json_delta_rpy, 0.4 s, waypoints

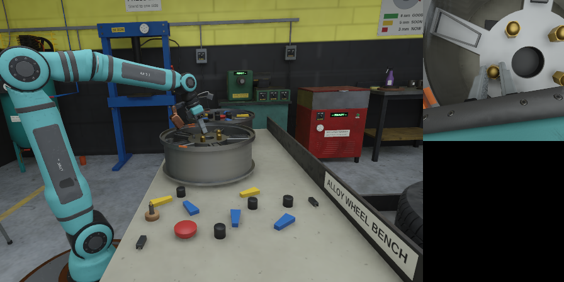R 550 -208 164, 25 -23 -94, -66 -75 0, 20. Base. Camera -382 -809 435, 82 49 -28, 51 -86 -3

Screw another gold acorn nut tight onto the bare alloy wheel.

{"arm": {"position": {"x": 0.0, "y": 0.1, "z": -0.1}, "grip": 0.29}}
